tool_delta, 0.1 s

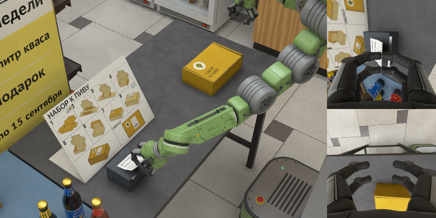R 383 1168 1818, -7 100 6, 79 9 -61, 46, tips 18 -31 130, 18 31 131, -18 31 131, -18 -31 131. L -74 1177 940, -46 82 35, 65 57 -49, 0, tips 18 6 129, 18 -6 130, -18 -6 130, -18 6 130. Base. Camera 1298, 0 70 71, 100 0 0

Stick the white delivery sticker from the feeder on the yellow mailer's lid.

R500500500500500500500t500500500i500500500m500500500r500501500 L500472487500500500500t500490492i500519486m500520485r500482487 B500500500
